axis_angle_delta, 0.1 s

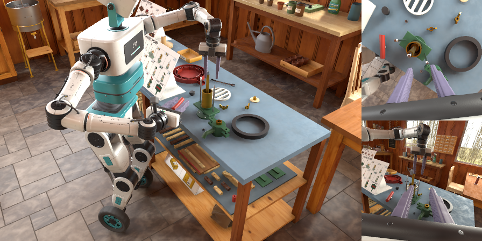R 443 -219 338, 16 98 -14, 99 -16 0, 40. L 482 159 273, 1 -1 -100, 99 11 1, 45. Base. Camera 785 -1251 1037, -26 77 -59, 95 31 -1

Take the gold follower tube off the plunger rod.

right position: 0.0 0.0 0.0; rotation: -0.43 -0.02 -0.90 0.2
left position: -2.2 3.2 3.0; rotation: 0.28 0.93 0.23 0.8
base: 0.0 0.0 0.0
